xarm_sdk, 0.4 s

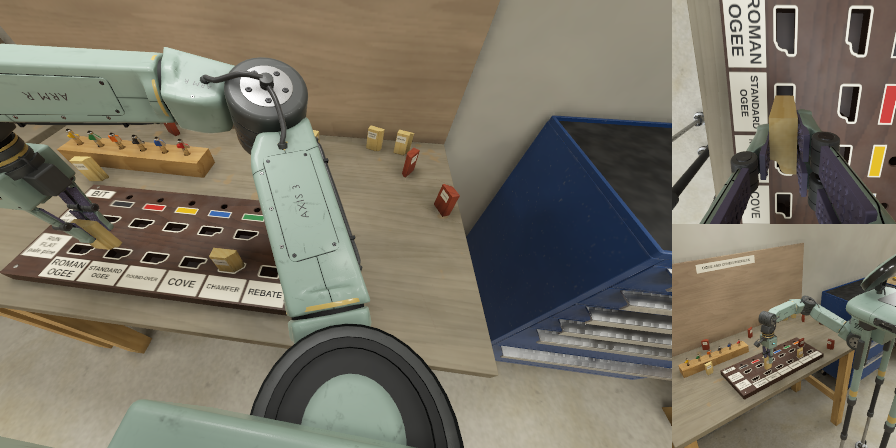R 433 490 116, -1 0 -100, 100 3 -1, 18. Base. Head 9 52. Camera 230 12 470, 62 9 -78, 15 -99 0
arm.set_servo_cartesian([432.6, 489.8, 115.7, -179.5, -0.2, 91.5])
arm.set_gripper_position(128)
base.move(0.0, 0.0, 0.0)
head.move(8.6, 51.5)

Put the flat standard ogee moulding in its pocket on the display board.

arm.set_servo_cartesian([430.6, 492.2, 99.2, -179.4, -0.6, 91.5])
arm.set_gripper_position(2)
base.move(0.0, 0.1, 0.0)
